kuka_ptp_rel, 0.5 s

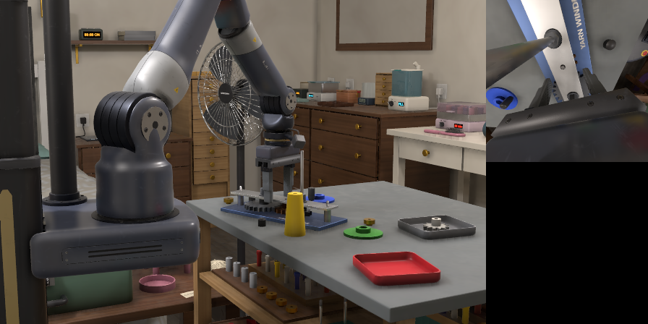R joints -32 44 92 0 43 93, 437 239 53, 1 0 -100, -87 -50 -1, 62. Torso joints 465. Base. Camera -139 -1289 389, 30 94 -16, 95 -30 -1

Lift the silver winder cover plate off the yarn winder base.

PTP_REL {A1 -0.01, A2 0.03, A3 0.01, A4 -0.06, A5 0.07, A6 0.08}
GRIP(21.9)
